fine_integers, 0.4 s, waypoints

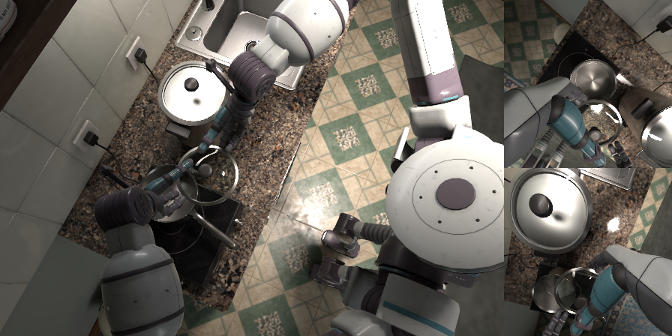R 628 -8 1202, 24 82 -52, -15 -49 -86, 119, tips 21 -14 152, 30 130 154, 6 130 154. L 665 119 1202, -25 -82 -52, -15 -50 85, 119, tips 21 14 152, 30 -130 153, 6 -130 154. Camera 402 260 2133, 11 -26 -96, -92 -40 0
62757,-839,120237,-20953,3132,-1674,11900,2136,-1386,15182,2981,12974,15354,575,13023,15438,66542,11940,120248,20991,-3109,-1755,11900,2149,1388,15182,2988,-13021,15333,566,-13014,15448

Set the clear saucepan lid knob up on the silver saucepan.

71215,7936,119065,-20556,4008,-2329,10847,2125,-1353,15192,2985,12967,15373,665,11729,15695,75580,19751,118880,20661,-3880,-2176,10838,2149,1366,15190,3004,-13071,15307,559,-11815,15548
